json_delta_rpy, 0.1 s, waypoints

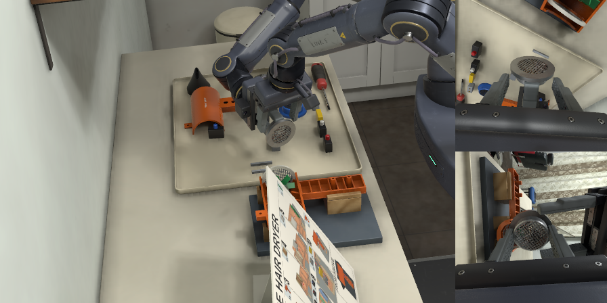R 496 -31 891, -37 92 -15, -6 14 99, 53. L 494 -27 916, 12 -29 -95, 92 38 0, 68. Base. Camera 617 1322 1810, -1 -81 -58, -99 7 -9

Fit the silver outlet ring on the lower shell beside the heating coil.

{"right": {"position": {"x": -0.2, "y": 0.0, "z": 0.2}, "rotation": {"roll": -0.4, "pitch": -0.3, "yaw": -0.2}, "grip": 0.45}, "left": {"position": {"x": 2.6, "y": -4.7, "z": -17.2}, "rotation": {"roll": 0.0, "pitch": 0.1, "yaw": 0.2}}, "base": {"forward": 0.1, "left": 0.6, "turn_left": 0.0}}
